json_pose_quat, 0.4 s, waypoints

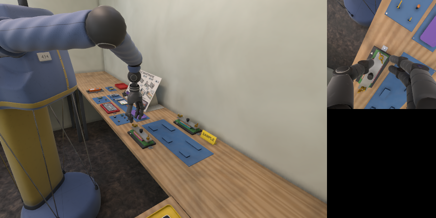R 581 87 907, -1 -1 -100, 32 95 -1, 40, tips 0 -32 177, 15 30 178, -15 31 178. Base. Camera 906 -870 1422, -14 90 -41, 98 17 5
{"arm": {"position": [0.581, 0.087, 0.907], "rotation": [0.003, -0.161, -0.987, 0.004], "gripper": 0.040, "thumb": [0.000, -0.032, 0.177], "index": [0.015, 0.030, 0.178], "middle": [-0.015, 0.031, 0.178]}, "base": [0.000, 0.000, 0.000]}

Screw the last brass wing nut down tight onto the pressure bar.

{"arm": {"position": [0.581, 0.087, 0.985], "rotation": [0.005, -0.161, -0.987, 0.004], "thumb": [0.000, -0.031, 0.177], "index": [0.015, 0.031, 0.178], "middle": [-0.015, 0.031, 0.179]}, "base": [0.000, 0.000, 0.001]}
